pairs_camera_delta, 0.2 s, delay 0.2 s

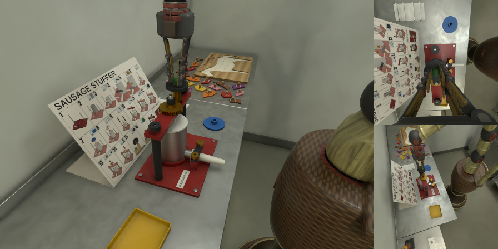R -31 -147 672, -1 82 58, 95 19 -25, 20. Camera 560, 2 -81 -58

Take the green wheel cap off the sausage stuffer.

position x=+1 y=-5 z=-4 rotation rx=-0.5 ry=+0.0 rz=+0.0 grip=-10
